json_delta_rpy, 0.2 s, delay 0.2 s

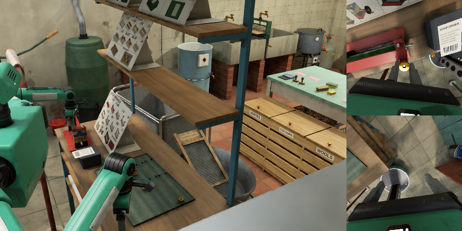R 506 -278 1186, 0 0 -100, 0 -100 0, 110. L 115 691 1030, 0 0 -100, -7 -100 0, 26. Base. Camera 621 -1097 1957, 5 90 -44, 100 -5 0

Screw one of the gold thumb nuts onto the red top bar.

{"left": {"position": {"x": 0.1, "y": -0.3, "z": -0.3}, "rotation": {"roll": 0.1, "pitch": -0.2, "yaw": -22.7}, "grip": 0.00}}
